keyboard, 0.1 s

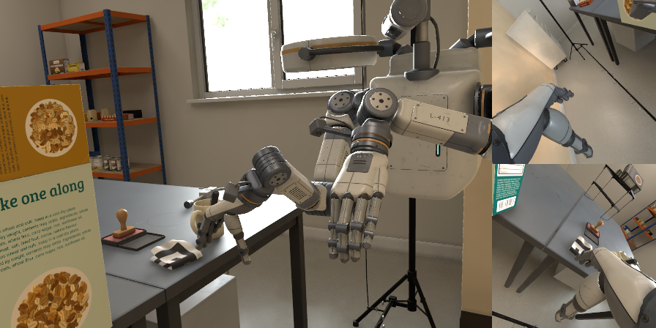R -71 329 836, -8 99 8, -82 -11 57, 96, tips 15 -13 123, 21 106 124, 4 107 125, -13 107 121, -28 104 102. L 150 245 641, 0 100 0, 54 0 84, 96, tips 15 12 123, 21 -106 124, 4 -106 125, -13 -107 122, -28 -104 102. Camera 1136, -1 17 98, 100 7 0

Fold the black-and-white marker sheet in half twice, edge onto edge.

R> a7 w8 e1 thumb 0 3 1 index 0 -3 1 middle 0 -3 0 ring 0 -3 0 little 0 -2 1
